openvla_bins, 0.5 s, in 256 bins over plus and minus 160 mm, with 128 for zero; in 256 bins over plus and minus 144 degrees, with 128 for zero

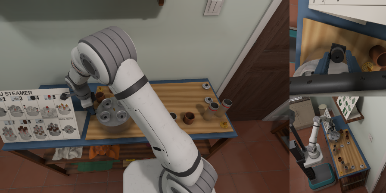R -295 72 761, 0 64 77, -40 -70 58, 36. Base. Camera 753, 0 -64 -77

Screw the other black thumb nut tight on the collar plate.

128 127 128 128 94 87 83 128 128 128
